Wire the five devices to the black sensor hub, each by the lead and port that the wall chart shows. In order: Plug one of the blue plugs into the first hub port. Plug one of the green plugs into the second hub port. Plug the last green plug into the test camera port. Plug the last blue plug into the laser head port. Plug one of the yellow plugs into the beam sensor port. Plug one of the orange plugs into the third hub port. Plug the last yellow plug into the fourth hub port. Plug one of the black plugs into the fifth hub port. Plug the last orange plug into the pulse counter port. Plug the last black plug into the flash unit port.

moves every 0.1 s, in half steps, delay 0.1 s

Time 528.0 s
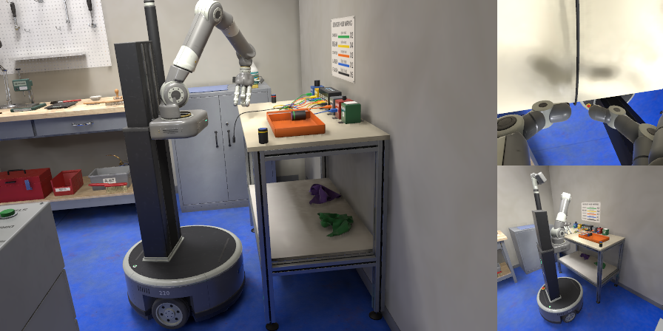C518 R485597807488599488491487401023t500476658i530625657m500522660r470625657e456480739

R499518499
R500524500
R500528500
R497528500
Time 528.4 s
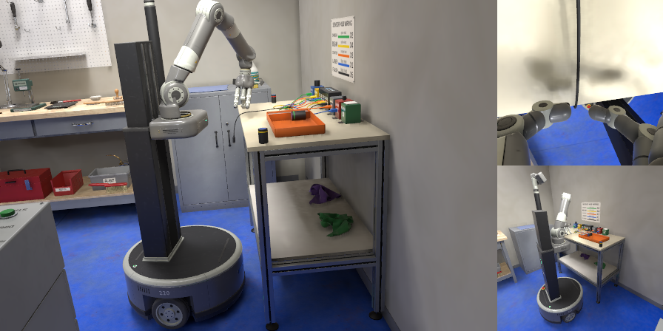C518 R485601807488599488492487401023t500476658i530625657m500522660r470625657e458481739

R497526500501500499500
R499522499
R501516499
R501512499
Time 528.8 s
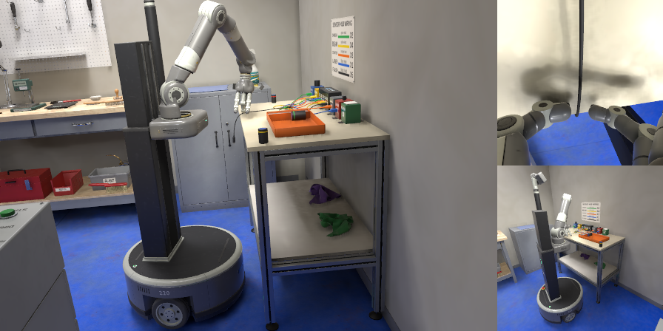C518 R485607807488599488491487401023t500476658i530625657m500522660r470625657e460483741

R500508500
hold
hold
Rt500503500m500496500
Rt500504500
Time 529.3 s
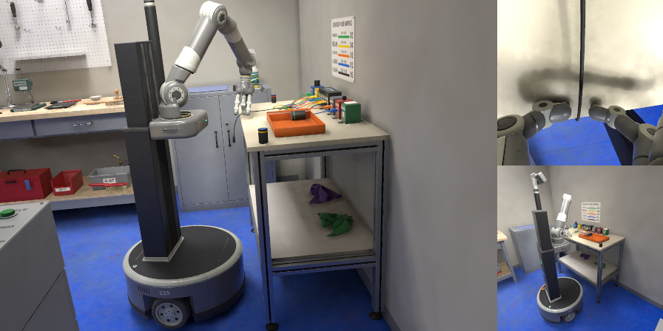C518 R485609807489599488491487401023t500476658i530625657m500522660r470625657e461483741

Rm500495500
Rt500504500m500495500
Rm500495500
Rt500503500m500495500
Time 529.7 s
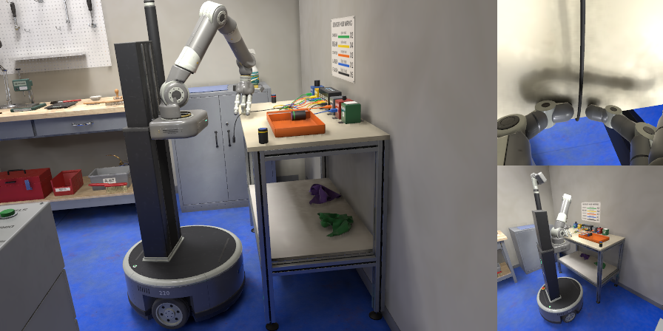C518 R485609807489599488491487401014t500479658i530625657m500517660r470625657e461483741

Rt500504500m500495500
Rt500504500m500495500
Rt500504500m500495500
Rt500504500m500495500
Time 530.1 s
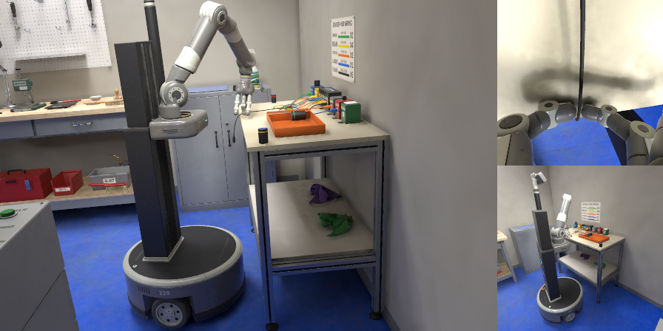C518 R485609807489599488491487401004t500483658i530625657m500511660r470625657e461483741

Rt500505500m500495500
Rt500505499m500494499
Rt500504497m500493496r500499501
Rt500512492i500496503m500482488r500494505
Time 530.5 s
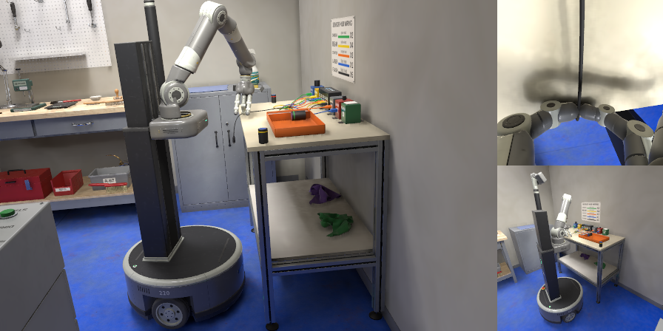C518 R485608807489599488491487401000t500485659i530625657m500509661r470625657e461483741

Rt500518487i500493506m500473479r500493506
Rt500519487i500493506m500471478r500492506
R500500500i500492506m500473480r500492506
Rt500516490i500492506m500476483r500492506
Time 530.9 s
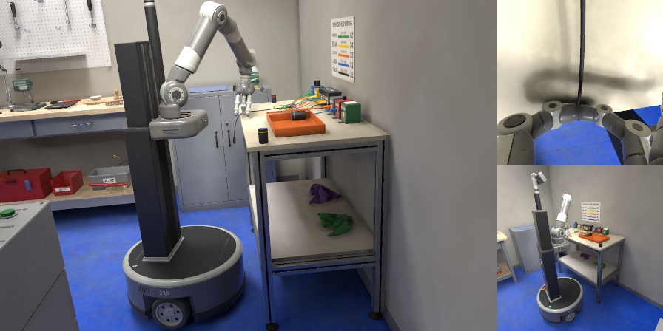C518 R485609807489599488491487401000t500488657i530619662m500505658r470618662e461483741

Rt500513492i500492506m500480487r500492505
Rt500510494i500492505m500485491r500492505
Rt500508496i500492505m500488493r500492505
Ri500494504m500487493r500492505
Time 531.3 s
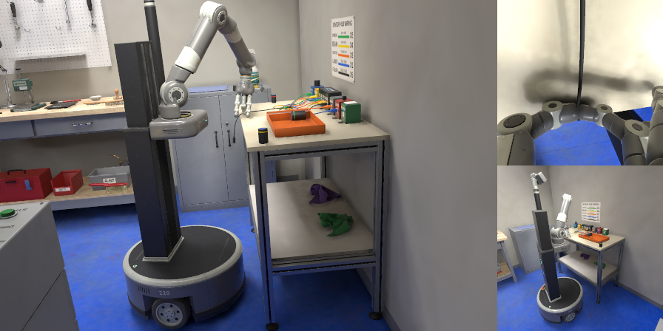C518 R485609807489599488491487401000t500488657i530609669m500505659r470608669e461483741

Ri500494504r500492505
Ri500496502r500493504
Ri500500499
Rt500509495i500500499r500498501
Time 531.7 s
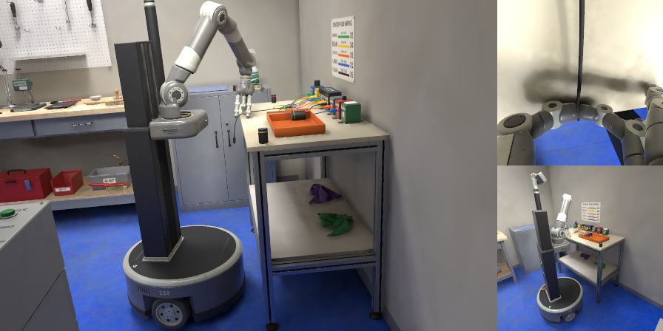C518 R485609807489599488491487401000t500487658i530603673m500506659r470599675e461483741

Ri500497501m500486492
Rt500509494i500494503
Ri500493503
Rt500510494m500485491
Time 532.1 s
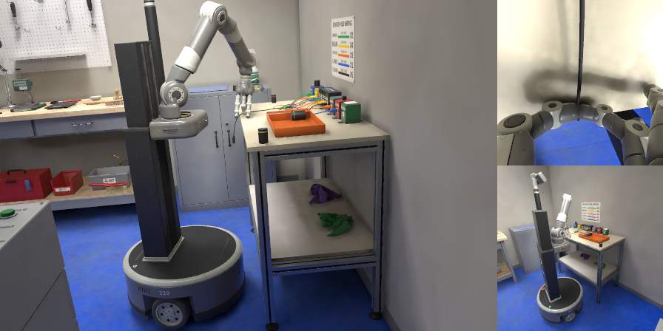C518 R485609807489599488491487401000t500488658i530601673m500506659r470597676e461483741

hold
Rt500512493m500482489
Rt500514491m500480486
Rt500515490m500478484
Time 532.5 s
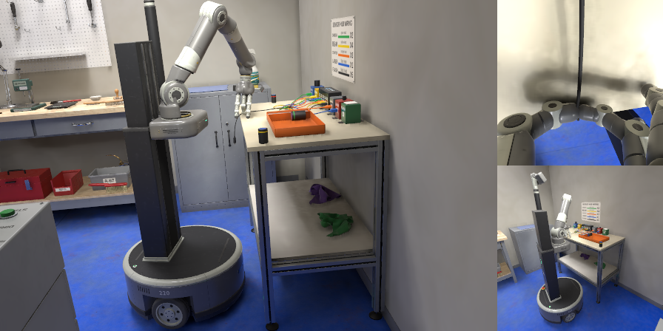C518 R485609807489599488491487401000t500488658i530598674m500505659r470597676e461483741

Rt500516490m500476483
Rt500517488m500473480
Rt500518488i500496502
R500496500
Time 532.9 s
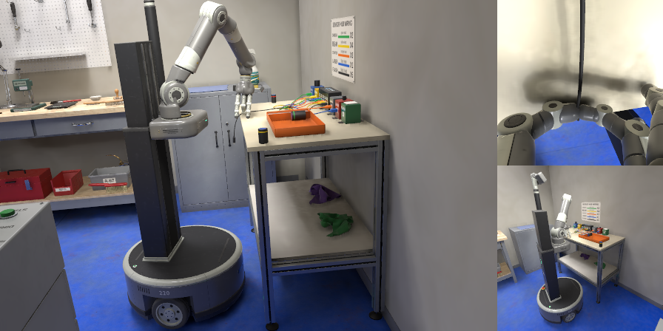C518 R485609807489599488491487401000t500488658i530598674m500506659r470597676e461483741

R501484501
R504470502
R508454503
R510446505500498500500
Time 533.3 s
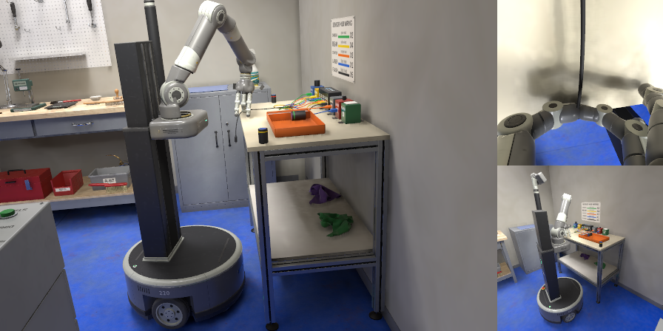C518 R485605807489599488491487401000t500488657i530595676m500506659r470597676e459482741

R511444506t500516489i500499501m500475482r500499500e491492490
R515444508500496500500t500513491i500498501m500479486r500498500
R517446506499494501500t500512493m500481488
R517446509499494501500t500511493m500483489r500497501
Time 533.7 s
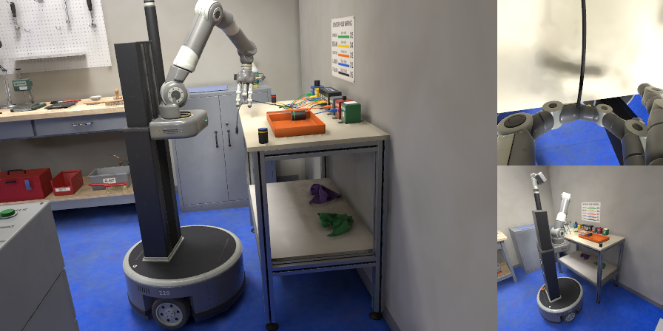C518 R488593809489599488493488401000t500488657i530594677m500506659r470596676e456480738

R519446512500494500500t500512492m500481487r500499501
R521448514500492500500t500514491i500501500m500479486
R525452518500492500500t500510494i500498501m500484490r500497501
R529456522500494500500i500499500m500485491r500498500
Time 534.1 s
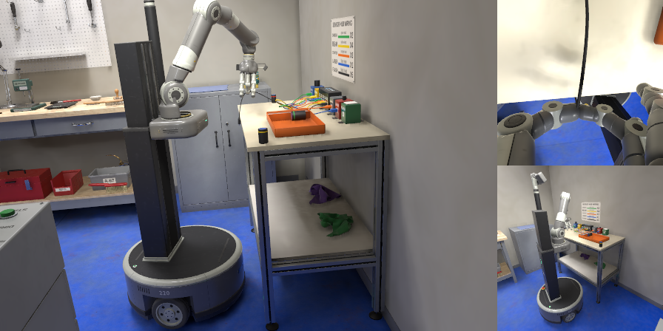C518 R492581811490599488499487401000t500488658i530593677m500506659r470594677e455479738

R532462525499496501500t500512493i500500499m500482489r500500499
R536468530500496500500t500510494i500501499m500484490r500501500
R538474533500496500500t500512492m500482488r500502500
R537478534t500510494m500484490r500500501
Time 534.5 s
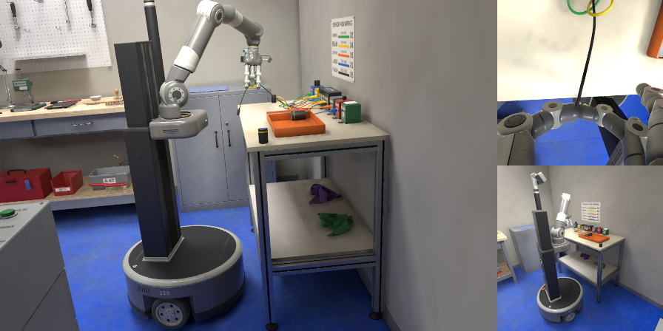C518 R500572817490599487503487401000t500488658i530593677m500506659r470593677e458482742

R531484531
R526490525t500512492i500501500m500482488r500500499
R521494516t500513492m500480487r500500499
R512498510t500510494i500499501m500485491r500499500
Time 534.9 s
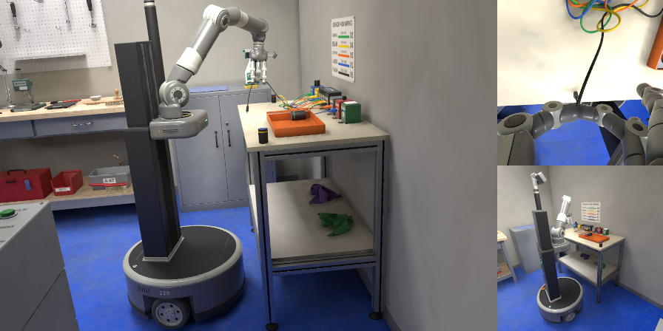C518 R507568824490599487504487401000t500488658i530593677m500506659r470593677e464487749

Rt500509495i500499500m500486492r500500501
R501498501r500501500
Ri500501499
R500500500
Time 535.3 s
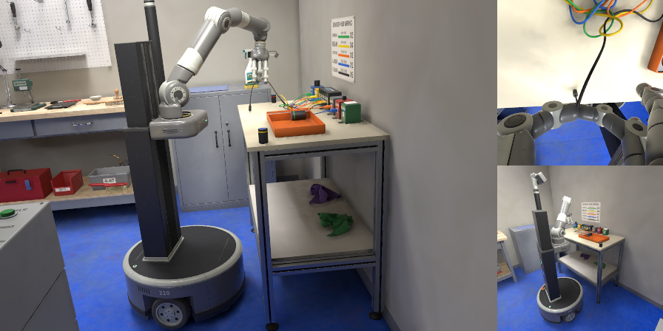C518 R508567825490599487504487401000t500488658i530592677m500506660r470593677e465489750

hold
Ri500501500
hold
R501500501
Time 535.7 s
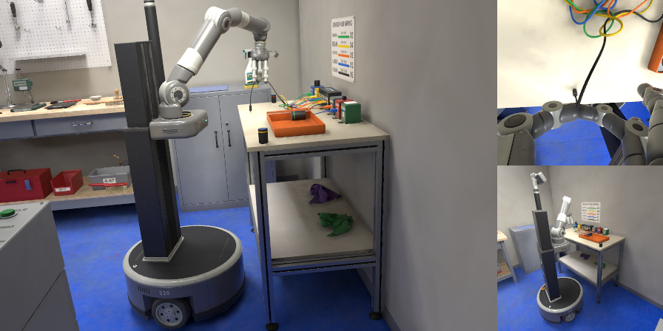C518 R508567825490599487504487401000t500488658i530594676m500506660r470594677e465489750

R508504512
R516510526
R524518538
R527522544e530546541
